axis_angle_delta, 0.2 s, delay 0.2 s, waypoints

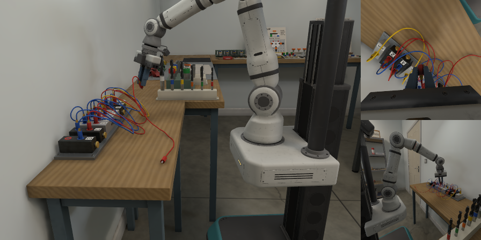R 533 -161 170, 29 7 -95, -69 71 -16, 13. Base. Camera 397 1028 411, -2 -94 -33, -100 3 -2

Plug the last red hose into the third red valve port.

position: 3.8 4.2 0.4; rotation: 0.76 -0.51 -0.39 15.2; gripper: 0.0
base: 0.0 0.0 0.0
